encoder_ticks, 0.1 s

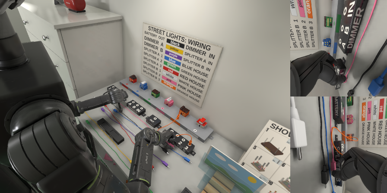R joints 15 24 -50 98 -26 -62 19, 515 -143 18, 41 -54 -73, 85 53 9, 7, tips 13 25 105, 14 52 105, 5 37 62, -9 34 55, -18 33 50. L joints -1 11 -16 105 -39 -80 12, 451 297 37, -10 66 -74, -99 -16 0, 14, tips 13 -20 105, 12 -58 105, 6 -37 62, -8 -34 56, -18 -33 50. Torso joints 751. Base. Camera 102 -436 701, 48 63 -62, 82 -57 5
2220,2326,1475,3166,1748,1345,2261,7,13,25,105,14,52,105,5,37,62,-9,34,55,-18,33,50,2037,2172,1871,3248,1602,1137,2185,14,13,-20,105,12,-58,105,6,-37,62,-8,-34,56,-18,-33,50,751,0,0,2048

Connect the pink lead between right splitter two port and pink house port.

2220,2329,1474,3168,1756,1357,2254,3,12,31,105,13,54,105,6,37,62,-9,34,56,-17,33,49,2038,2171,1871,3247,1602,1138,2185,14,13,-21,105,12,-58,105,6,-37,62,-8,-34,56,-18,-33,50,751,0,0,2048
